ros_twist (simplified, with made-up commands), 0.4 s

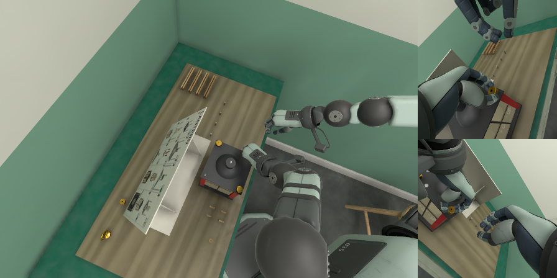R 494 -100 272, 6 5 -100, 77 64 8, 8, tips 12 29 104, 19 50 105, 5 50 105, -8 34 55. L 467 -19 201, 4 -18 -98, -99 -10 -2, 15, tips 13 -25 104, 19 -53 105, 6 -53 105, -8 -36 47. Base. Camera 388 274 880, 28 -27 -92, -53 -85 8

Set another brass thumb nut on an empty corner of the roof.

right_twist: {linear: {x: 0.000, y: 0.000, z: 0.000}, angular: {x: 0.00, y: 0.00, z: 0.00}}
right_gripper: {position: 0.008}
right_thumb: {thumb_x: 0.000, thumb_y: 0.000, thumb_z: 0.000}
right_index: {index_x: 0.000, index_y: 0.000, index_z: 0.000}
right_middle: {middle_x: 0.000, middle_y: 0.000, middle_z: 0.000}
right_ring: {ring_x: 0.000, ring_y: 0.000, ring_z: 0.000}
left_twist: {linear: {x: 0.000, y: -0.002, z: -0.014}, angular: {x: 0.00, y: 0.00, z: 0.00}}
left_gripper: {position: 0.000}
left_thumb: {thumb_x: 0.000, thumb_y: 0.000, thumb_z: 0.000}
left_index: {index_x: 0.000, index_y: 0.000, index_z: 0.000}
left_middle: {middle_x: 0.000, middle_y: 0.000, middle_z: 0.000}
left_ring: {ring_x: 0.000, ring_y: 0.000, ring_z: 0.000}
cmd_vel: {linear: {x: 0.000, y: 0.000}, angular: {z: 0.000}}
